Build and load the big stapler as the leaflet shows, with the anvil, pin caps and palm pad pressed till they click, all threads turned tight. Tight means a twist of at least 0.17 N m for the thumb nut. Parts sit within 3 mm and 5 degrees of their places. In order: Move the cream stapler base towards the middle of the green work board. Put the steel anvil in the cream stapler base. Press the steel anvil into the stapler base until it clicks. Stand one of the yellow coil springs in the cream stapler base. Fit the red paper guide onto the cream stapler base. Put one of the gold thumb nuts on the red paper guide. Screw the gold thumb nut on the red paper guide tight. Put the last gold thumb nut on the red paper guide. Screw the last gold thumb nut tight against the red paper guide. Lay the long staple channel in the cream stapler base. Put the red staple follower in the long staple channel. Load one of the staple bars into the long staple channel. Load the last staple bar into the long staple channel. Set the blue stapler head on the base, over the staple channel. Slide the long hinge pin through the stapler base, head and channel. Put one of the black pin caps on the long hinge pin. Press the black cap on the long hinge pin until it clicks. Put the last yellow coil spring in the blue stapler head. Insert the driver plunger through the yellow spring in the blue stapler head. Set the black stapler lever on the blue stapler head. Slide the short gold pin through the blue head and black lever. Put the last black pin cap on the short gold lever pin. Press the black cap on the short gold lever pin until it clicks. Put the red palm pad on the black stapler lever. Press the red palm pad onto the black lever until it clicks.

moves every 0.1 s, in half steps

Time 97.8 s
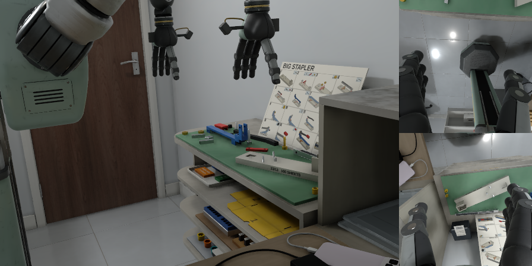C515 R538527497500600500461500592126t500425645i523574647m500574647r477574647e504441430 L475531574499600500538500408126t500576645i523426647m500426647r477426647e409443608

R499498498 L499498498
Li500498499r500498499
Li500490495r500490495
Li500486493r500486493
Li500480489r500480489
Li500485491r500485491
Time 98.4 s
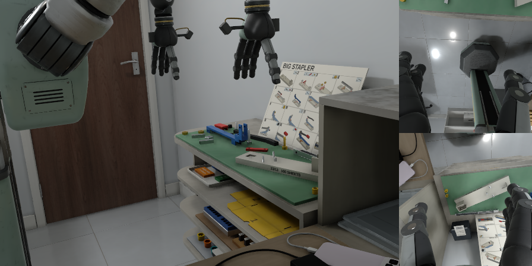C515 R538527497499600500461500592126t500425645i523574647m500574647r477574647e504441430 L475530574499600500538500408126t500576645i523412640m500426647r477412640e410443608

Li500487491r500487491
Li500491493r500491493
hold
hold
R501502502500494500500t500503500i500496500m500496500r500496500 L497498499500494500500t500496500m500504500
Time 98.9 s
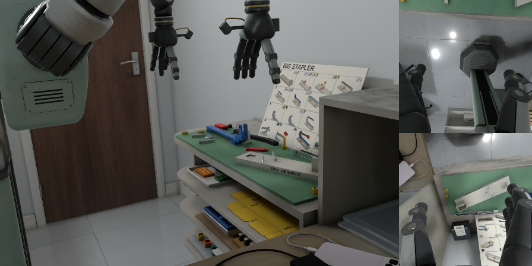C515 R538527497499600500461500592126t500425645i523573647m500573647r477573647e504441430 L475530574499600500539500408126t500575645i523398630m500426647r477398630e410443608

R506506508500486500500t500507500i500493500m500493500r500493500 L496496501500484500500t500493500m500507500
R512520518500474500500t500510500i500490500m500490500r500490500 L494506502500470500500t500490500m500510500
R518540524500460500500t500510500i500490500m500490500r500490500 L493520504500458500500t500489500m500510500
R522556529500448500500t500509499i500490499m500490499r500490499 L493530504500446500500t500491500m500510500
R524560529502440499500t500507499i500496499m500496499r500496499 L493532504500436500500t500492500m500511500
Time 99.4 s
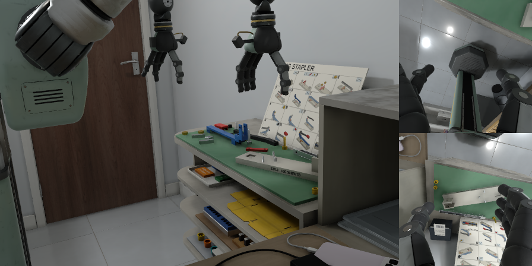C515 R543537503499600500432500573102t500438645i523558647m500558647r477558647e506444437 L474535576499600500570500429103t500562646i523398630m500441647r477398630e410446610

R523558528502436499500t500506500i500496500m500496500r500496500e523536538 L493532504502434499500t500494500m500511500e505516511
R522556526502432499500t500501501i500497500m500497500r500497500e527546537 L492532503502432499500t500494499m500511499e504516509
R520552527502432499500t500515502i500489501m500489501r500489501e524546537 L492528503500432500500t500494499m500511500e505518511
R519552526502432499500t500499499i500499500m500499500r500499500e523548538 L492530506500432500500t500493499m500511500e506522513
R519552526500432500500t500500499e518544538 L493532504500432500500t500492499m500511500e506522513
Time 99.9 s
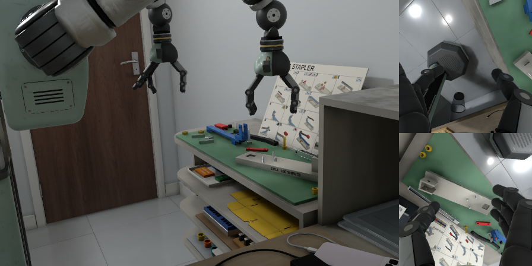C515 R549553511499600500402499518089t500445646i523552647m500552647r477552647e512455447 L472544577500600500599500484077t500553645i523398630m500458647r477398630e410451614

R519552526500430500500e515546541 L493534504500432500500t500491500m500512500e508522512
R522552526501430497500e515550541 L493532504500438500500t500491500m500512500e508520512
R522554526501432497500e513552542 L492530503500446500500t500491500m500511500e507520510
R522558529502434499500i500501500m500501500r500501500e511556546 L492528503500456500500t500491500m500505500e506518508
R524560529502436499500e508562548 L495522503500470500500t500491500m500505500
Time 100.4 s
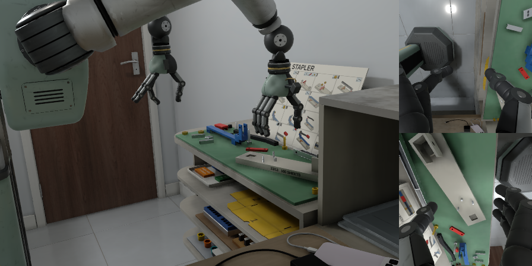C515 R555568519500600500410500457095t500443645i523555647m500555647r477555647e516468457 L471553579500600500594500534051t500541645i523398630m500472647r477398630e411457617

R523562528500440500500e503562551 L497512499500484500500t500490500
R520560527500448500500e498562552 L499504498502494499500t500489500m500502500
R516552521502466499500e498554540 Lt500496499m500507498
R508544509502482499500e499546524 L498498497500500500500t500485496i500502502m500524491r500502502
R503526501e501530512 L498496497t500498500i500499499m500499500r500499499
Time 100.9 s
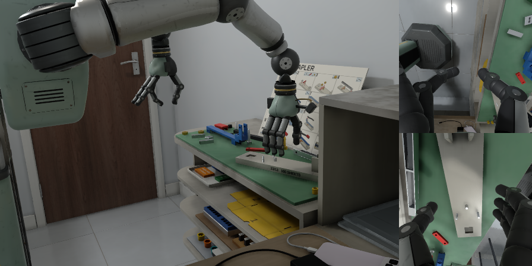C515 R560583525500600500430500429095t500443645i523556647m500556647r477556647e516482468 L471554579500600500592500539023t500528643i523399630m500487643r477399630e412458617

Re500518507 Lt500497501i500499499r500499499
hold
hold
hold
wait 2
R497496495 L498496494
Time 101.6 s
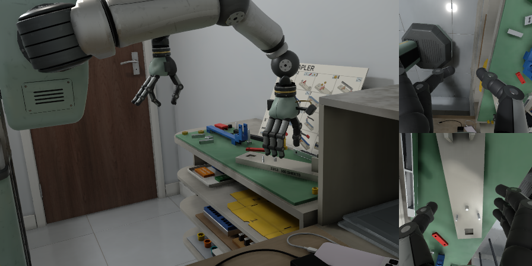C515 R560583525500600500430500429095t500443645i523556647m500556647r477556647e516484468 L471554579500600500592500539035t500527645i523399630m500475646r477399630e411458617

hold
hold
hold
R498500497
R498510497
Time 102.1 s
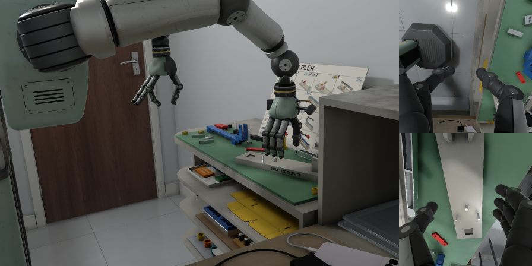C515 R560583524500600500430500429095t500443645i523556647m500556647r477556647e516484467 L470554579500600500592500539035t500527645i523399630m500475646r477399630e411458617

R499520496
R502528496
R502534496
R499536496
R498534497
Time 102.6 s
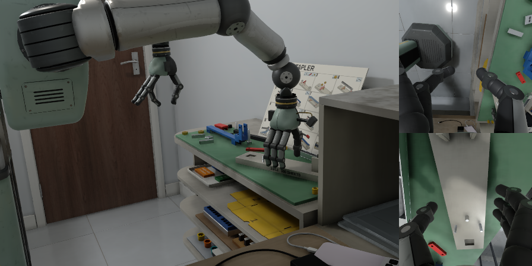C515 R560591524500600500430500429095t500443645i523556647m500556647r477556647e516489469 L471554579500600500592500539035t500527645i523399630m500475646r477399630e411458617

R501528497499500498500
R501520497e496530512
R498510497
hold
hold
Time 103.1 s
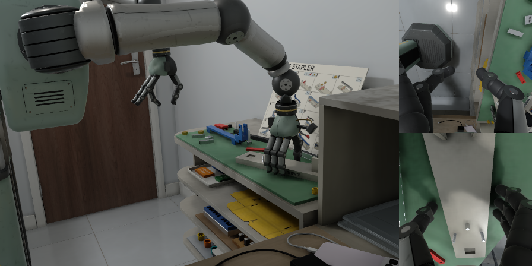C515 R560596524500600499430500429095t500443645i523556647m500556647r477556647e516493470 L470553579500600500592500539035t500527645i523399630m500475646r477399630e411458617

hold
Rt500502500i500499500m500499500r500499500
Rt500506500i500495500m500495500r500495500
Rt500509500i500492500m500492500r500492500
Rt500511500i500489500m500489500r500489500
Ri500489500m500489500r500489500
Rt500506500i500495500m500495500r500495500
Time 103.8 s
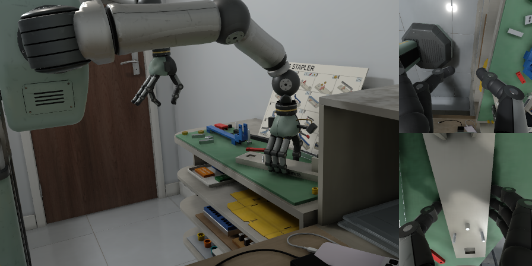C515 R560596524500600499430500429075t500453645i523545647m500545647r477545647e516493470 L470554579500600500592500539035t500527645i523399630m500475646r477399630e411458617

Rt500505500i500501500m500501500r500501500
Rt500501500i500497500m500497500r500497500
R499498498t500513499i500490499m500490499r500490499
Rt500525496i500482498m500482498r500482498
Rt500529495i500482498m500482498r500482498
Rt500533493i500478497m500478497r500478497
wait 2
R499494498
R499492498
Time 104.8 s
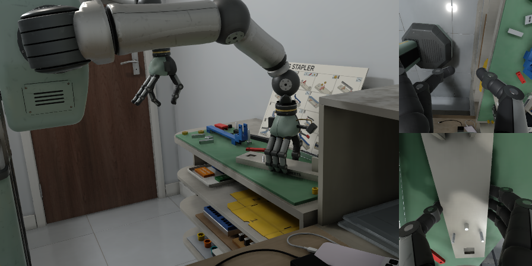C515 R560596524500600500430500429070t500455645i523542646m500542646r477542646e516493470 L470554579500600500592500539035t500527645i523399630m500475646r477399630e411458617

R498488497
R498482497
R499478498
R499476498
hold
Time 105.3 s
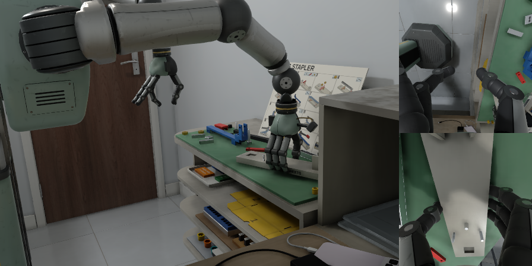C515 R561595524500600499430500429070t500454645i523542647m500542647r477542647e516492469 L471554579500600500592500539035t500527645i523399630m500475646r477399630e411458617

hold
R497478495
R498480497
hold
L496498498
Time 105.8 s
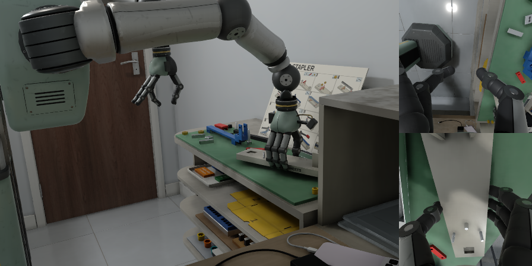C515 R561593524500600499430500429070t500454645i523542647m500542647r477542647e517491469 L471554579500600500592500539035t500527645i523399630m500475646r477399630e411458617

R494486499
R491482501502502499500
R486482504502504499500
R482484505500506500500
R478484510501508502500
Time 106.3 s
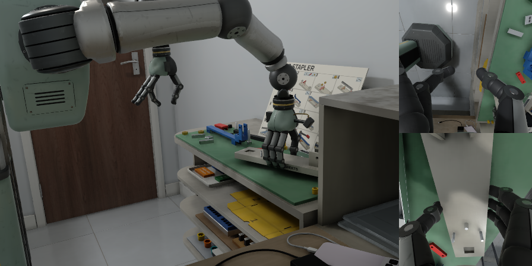C515 R559592525500600499428500431070t500454645i523542647m500542647r477542647e517490469 L471554579500600500592500539035t500527645i523399630m500475646r477399630e411458617

R476484514501508502500
R477486513500508500500
R476486511502508499500
R476488511502508499500
R476488511500508500500
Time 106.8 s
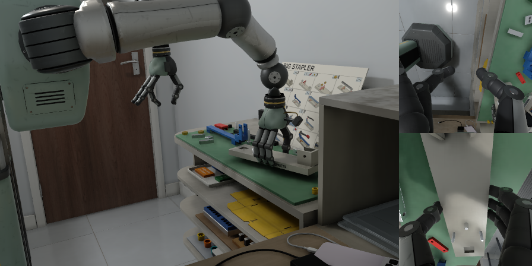C515 R553591529500600500423500437070t500454645i523542647m500542647r477542647e516490469 L471554579500600500592500539035t500527645i523399630m500475646r477399630e411458617

R476488511500508500500
R476490511500508500500
R476490511500508500500
R476492511502508499500
R478494510502508499500
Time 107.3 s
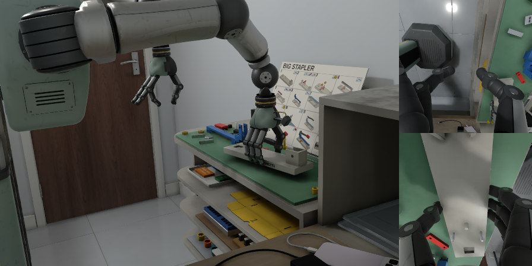C515 R547592533500600500418500443070t500454645i523542647m500542647r477542647e516491471 L471554579500600500592500539035t500527645i523399630m500475646r477399630e411458617

R479498509501508502500
R487502506
R494506502
R498504497 L498498497
R499498496
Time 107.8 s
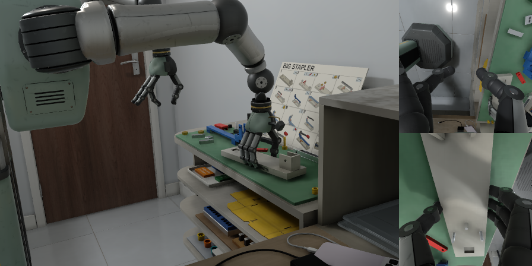C515 R544595535499600500416499446070t500454645i523542647m500542647r477542647e515493472 L471554579500600500592500539035t500527645i523399630m500475646r477399630e411458617

R499492496
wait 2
R498490497
R498492497
R498494497
R498496497
hold
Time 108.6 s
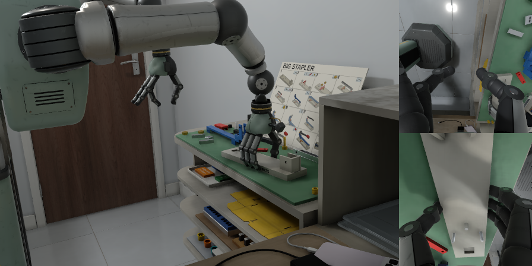C515 R545596535500600500416500446070t500454645i523542647m500542647r477542647e515494472 L470554579500600500592500539035t500527645i523399630m500475646r477399630e411458617

hold
R498490497
hold
hold
hold
R498488497
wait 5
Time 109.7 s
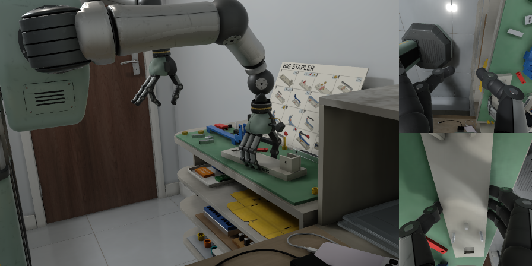C515 R544596535500600500416500446070t500454645i523542647m500542647r477542647e515494472 L471554579500600500592500539035t500527645i523399630m500475646r477399630e411458617

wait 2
R498492497t500527495i500484498m500484498r500484498
R499504498t500510500i500494500m500494500r500494500
R499504498t500499500i500501500m500501500r500501500
hold
Ri500501500m500501500r500501500
Rt500499500
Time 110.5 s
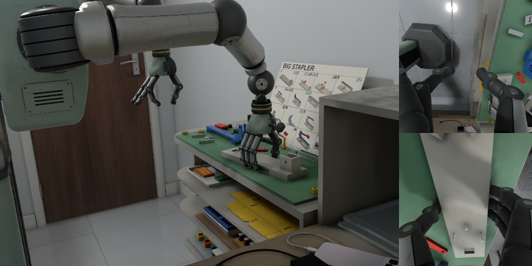C515 R545596535500600500416500446074t500452645i523544647m500544647r477544647e515494473 L470554579500600500592500539035t500527645i523399630m500475646r477399630e411458617

Rt500498500i500502500m500502500r500502500
Rt500494500i500508500m500508500r500508500
Rt500491500i500509500m500509500r500509500
Rt500494500
Rt500498500
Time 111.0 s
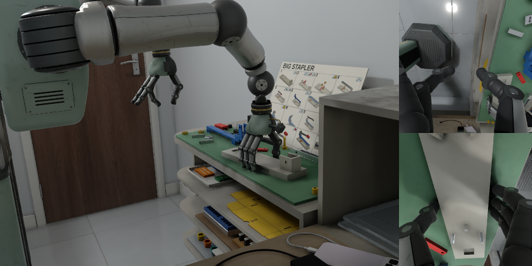C515 R544597535500600500416500446089t500445645i523552647m500552647r477552647e515495472 L470554579500600500592500539035t500527645i523399630m500475646r477399630e411458617

R498496497
R498478497
R497458495
R492442477499502498500
R482438454
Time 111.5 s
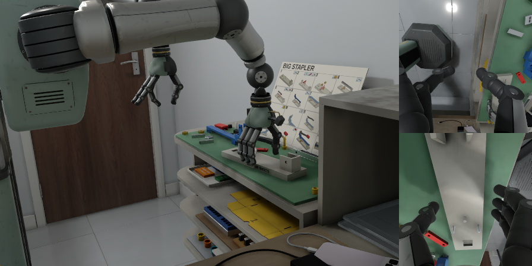C515 R544589533500600500416500446089t500446645i523553647m500553647r477553647e516490469 L470554579500600500592500539035t500527645i523399630m500475646r477399630e411458617

R475440426500504500500
R467448404501506502500
R464452395500508500500e515450392
R463454397500508500500e503444400
R460452397500508500500
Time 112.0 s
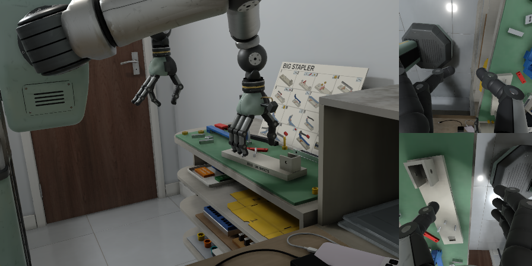C515 R536575510501600500413501451090t500446645i523553647m500553647r477553647e521476441 L470554579500600500592500539035t500527645i523399630m500475646r477399630e411458617

R461454398499508503500
R463456397499508503500e480456405
R462456396498508501500e472454403
R462452396498508501500e469470398
R464454399498508501500e463476405
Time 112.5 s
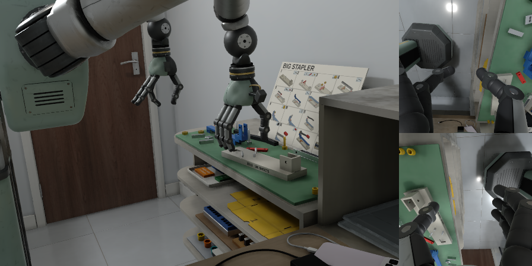C515 R526563482501600501409501458090t500446645i523553647m500553647r477553647e516466412 L470554579500600500592500539035t500527645i523399630m500475646r477399630e411458617

R467460411498506501500e459470420
R471466423498504501500e461482430
R480476444e473496448
R486484461498502501500e481500464
R492490481
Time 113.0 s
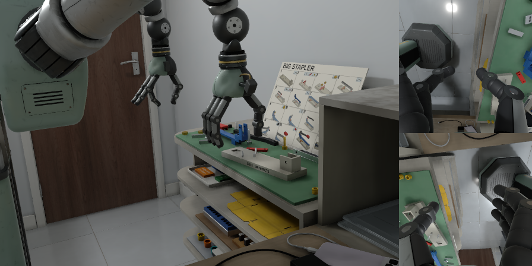C515 R520555465501600500408501461090t500446645i523553647m500553647r477553647e506463394 L470553579500600500592500539035t500527645i523399630m500475646r477399630e411458617

hold
hold
hold
hold
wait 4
Rt500499500i500503500m500501500r500503500
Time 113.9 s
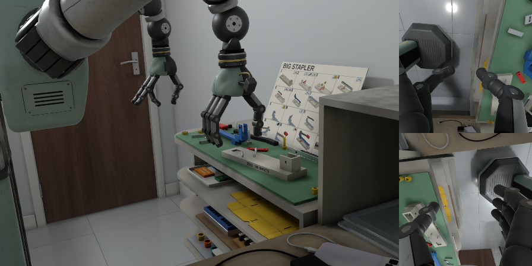C515 R520555463500600500408500462090t500446645i523553647m500553647r477553647e506462394 L470554579500600500592500539035t500527645i523399630m500475646r477399630e411458617

Rt500493501i500516499m500506501r500516499
Rt500489502i500530494m500514501r500530494
Rt500482500i500538488m500518500r500540486
Rt500487500i500533485m500514499r500532485
Rt500490499i500521487r500521487
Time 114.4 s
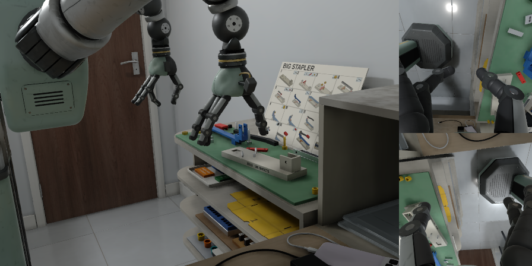C515 R520555463500600500408500462124t500430646i523593637m500571647r477593636e506462394 L470554579500600500592500539035t500527645i523399630m500475646r477399630e411458617

Rt500494499
Ri500503497m500501500r500504497
Ri500502498r500502499
R497494499e503498501 L497494499e503496501
R497482499e503484501 L497482499e503484501
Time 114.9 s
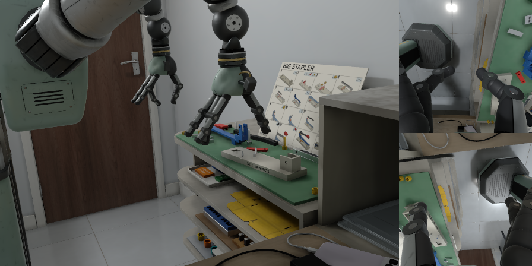C515 R519554463500600500408500462126t500424645i523598633m500574647r477603629e506462394 L470553579500600500592500539035t500527645i523399630m500475646r477399630e411458617

R497466499i500502498e501468502 L499466498e503468501
R497454499e501458502 L499454498e502458499
R497448499e498456501 L497448499e499454498
R498452501i500502498e500458500 L497452499e499458498
R498460501e501462502 L497460499e503462501
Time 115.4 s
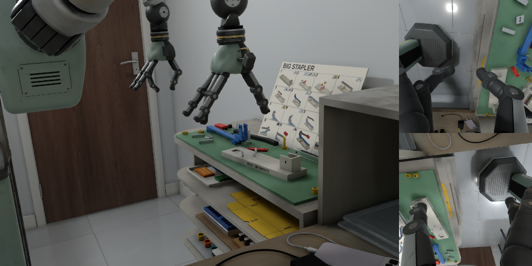C515 R519542463500600500408500462126t500424645i523596635m500574647r477603629e506452393 L470540579500600500592500539035t500527645i523399630m500475646r477399630e410447617

R499464498e504464502 L499464498e506464501
R499464498e503462501 L499464498e506462501
R499470498i500505496e504464502 L497472499e506464501
R497486499e504480502 L497486499e506480501
hold
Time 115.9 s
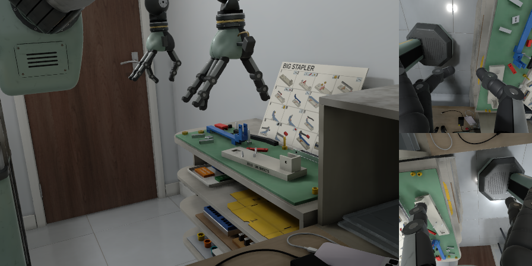C515 R519535463500600500408500462126t500424645i523599633m500574647r477603629e506443394 L470534579500600500592500539035t500527645i523399630m500475646r477399630e411439617

Ri500504496
Ri500503497
Ri500503497
hold
B506505497
B517514491
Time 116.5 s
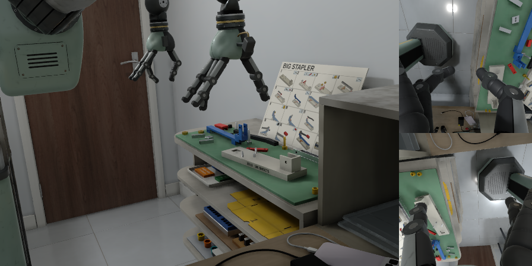C515 R520535463500600500408500462126t500424645i523599632m500574647r477603629e507443394 L471534579500600500592500538035t500527645i523399630m500475646r477399630e412439618

R501498504500500500500 B529523484
R505500511 B538531479
B544536476
Ri500504496 B546537475
B545535475
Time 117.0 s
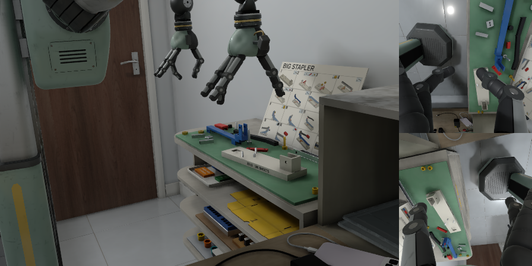C515 R531535478500600500405500469126t500424645i523599632m500574647r477603629e512443409 L492535597500600500595500531035t500527645i523399630m500475646r477399630e435439639

B540531478
B530524483
B519516489
B508506495
hold
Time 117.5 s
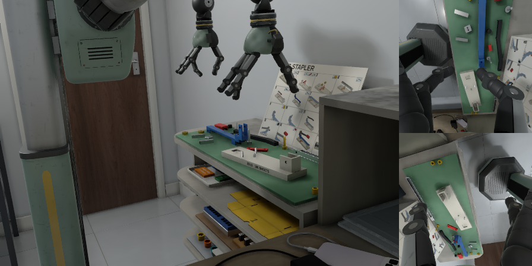C515 R540535487500600500403500474126t500424645i523599632m500574647r477603629e516443418 L507535607500600500597501526035t500527645i523399630m500475646r477399630e453439653

hold
hold
hold
hold
hold
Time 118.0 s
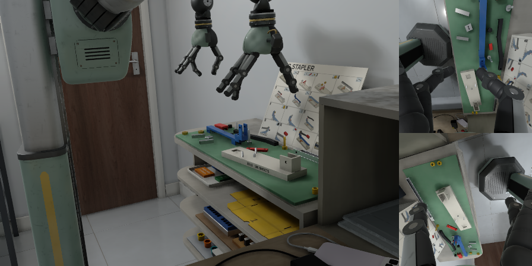C515 R539535485500600500403500474126t500424645i523599632m500574647r477603629e517443418 L506534606500600500597500526035t500527645i523399630m500475646r477399630e453439652

hold
hold
hold
L498508504500508500500
L498522511500518500500
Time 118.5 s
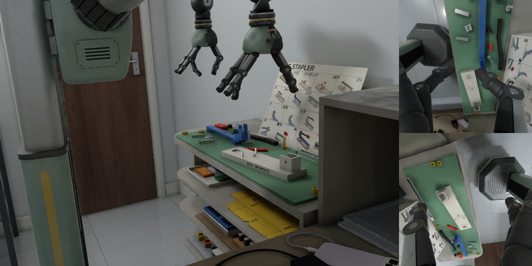C515 R539535485500600500403500474126t500424645i523599632m500574647r477603629e517443418 L506535606500600500597500523035t500527645i523399630m500475646r477399630e453439652

L497548517500528500500
L496570519501540502500
L496582519501552502500
L497586521502560499500e520558516
L496588522502562499500e516576521
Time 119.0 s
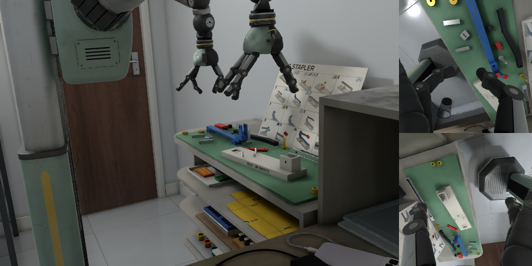C515 R539535485500600500403500474126t500424645i523599632m500574647r477603629e517443418 L506553611499600501599501483035t500527645i523399630m500475646r477399630e457449655

L496586522501562502500e516570516
L496588522501562502500e512570514
L496590522500560500500e506578513
L494586521500550500500e504572509
L497576517502538499500e505564504
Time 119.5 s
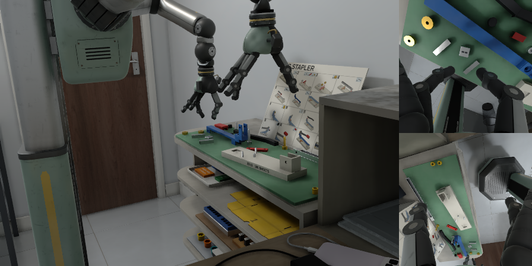C515 R539535485500600500403500474126t500424645i523599632m500574647r477603629e517443418 L505578618498600502575503434035t500527645i523399630m500475646r477399630e459469659

L498558511502524499500
L496542505500510500500
L498520501
L499506498
hold
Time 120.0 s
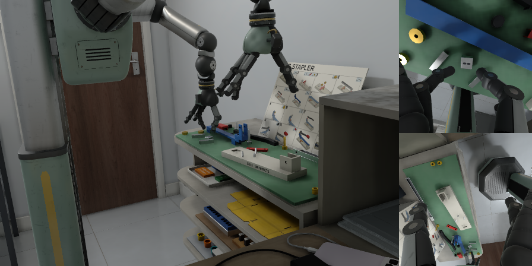C515 R539535485500600500403500474126t500424645i523599632m500574647r477603629e517444418 L505588619498600502568503427035t500527645i523399630m500475646r477399630e460476659

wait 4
L498498501
hold
hold
hold
L499508498500502500500
L498520497
L498530497500502500500
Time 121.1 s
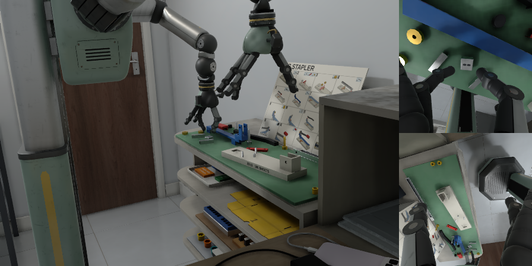C515 R539535485500600500403500474126t500424645i523599632m500574647r477603629e517444418 L505590619498600502567503426035t500527645i523399630m500475646r477399630e461477659

L501534497
L499530498
L499520498
L497510499e498512501
hold
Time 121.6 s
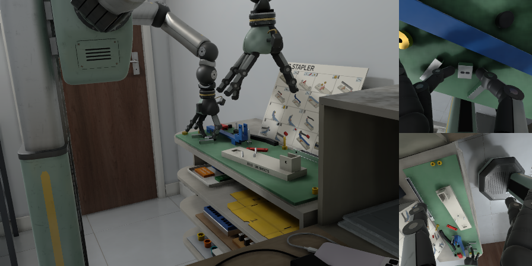C515 R539535485500600500403500474126t500424645i523599632m500574647r477603629e517443418 L505596619498600502567502426034t500526645i523399630m500475646r477399630e462481658

hold
hold
L497500499t500499500m500501500
L497496499t500496500m500504500
Lt500492500m500508500
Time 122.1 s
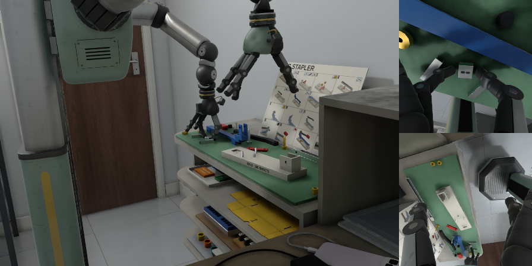C515 R539535485500600500403500474126t500424645i523599632m500574647r477603629e517443418 L505596619498600502567503426030t500525645i523399630m500477646r477399630e462481658

Lt500489500m500510500
Lt500498500i500499499m500503500r500499499
L497496499500502500500t500496499i500501501m500507498r500501501
Lt500494497i500504504m500512495r500504504
Lt500492497i500507506m500513495r500507506
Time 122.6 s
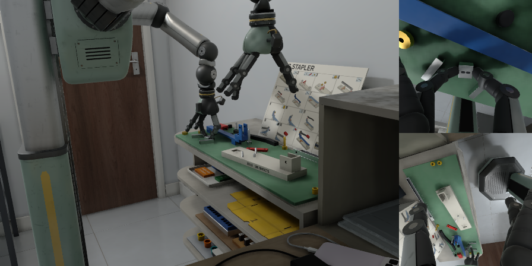C515 R539535485500600500403500474126t500424645i523599632m500574647r477603629e517443418 L505596619498600502566503425020t500520645i523401633m500483646r477401633e462481658

Lt500491497i500508506m500513496r500508506
L500498500
Li500506504r500506504
Li500506504r500506504
L499496498i500507504m500513495r500507504
